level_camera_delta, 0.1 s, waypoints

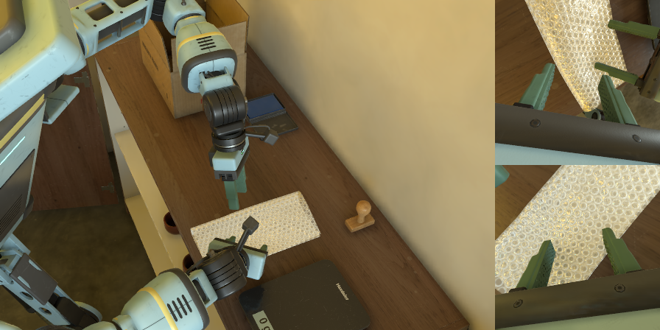R 22 1019 707, 24 63 74, 95 0 -30, 60. L 0 946 787, 14 94 -30, -24 -26 -93, 55. Camera 1840, 2 73 68, 100 -2 0

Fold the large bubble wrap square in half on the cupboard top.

R500504500499499501499 L492502486506547485500
